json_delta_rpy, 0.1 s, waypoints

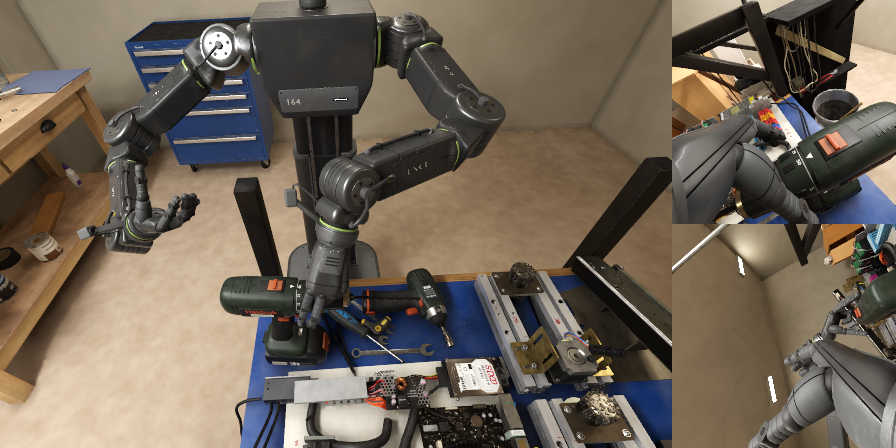R 490 -255 390, -19 37 91, 62 77 -18, 81, tips 13 -11 103, 17 89 104, 3 90 105, -11 90 102, -23 85 87. L 603 -29 236, -20 -32 -93, -98 7 18, 81, tips 13 10 103, 20 -89 104, 5 -89 106, -8 -34 55, -18 -34 49. Camera 906 22 699, -71 0 -71, 4 100 -4

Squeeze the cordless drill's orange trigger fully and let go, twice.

{"right": {"position": {"x": -0.3, "y": 0.0, "z": 0.3}, "rotation": {"roll": 0.1, "pitch": 0.2, "yaw": -0.1}, "thumb": {"thumb_x": 0.2, "thumb_y": 0.6, "thumb_z": 0.3}, "index": {"index_x": 0.1, "index_y": -0.2, "index_z": 0.1}, "middle": {"middle_x": 0.1, "middle_y": 0.2, "middle_z": 0.0}, "ring": {"ring_x": 0.1, "ring_y": -1.0, "ring_z": 0.0}, "little": {"little_x": -0.2, "little_y": 2.3, "little_z": -1.1}}, "left": {"position": {"x": -9.0, "y": 11.7, "z": 26.4}, "rotation": {"roll": 0.7, "pitch": -15.6, "yaw": -1.2}, "thumb": {"thumb_x": 0.0, "thumb_y": 0.1, "thumb_z": 0.2}, "index": {"index_x": -0.1, "index_y": -0.2, "index_z": 0.0}, "middle": {"middle_x": -0.1, "middle_y": 0.4, "middle_z": -0.1}, "ring": {"ring_x": 0.0, "ring_y": 0.1, "ring_z": 0.0}, "little": {"little_x": 0.2, "little_y": 0.0, "little_z": -0.2}}}
